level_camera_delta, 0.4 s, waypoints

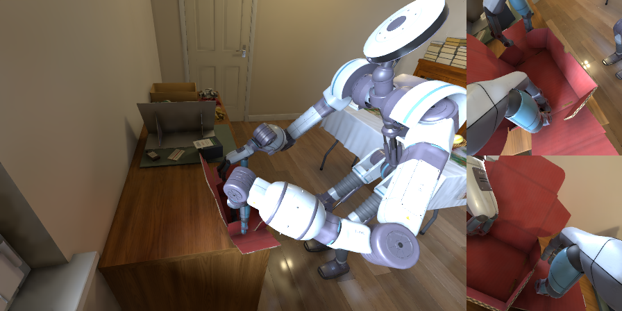R 17 667 793, -17 97 -15, -95 -20 -24, 48, tips 21 24 153, 30 92 155, 6 92 154. L 59 701 546, 15 93 -35, 28 -37 -89, 0, tips 25 -46 153, 32 -66 154, 6 -66 151. Base. Camera 726, 2 56 83, 100 -4 0

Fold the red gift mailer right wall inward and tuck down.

R509505460500500500506t500497500i500504500m500503500 L500511497497501496500t500472488i496519491m500503499 B500500500
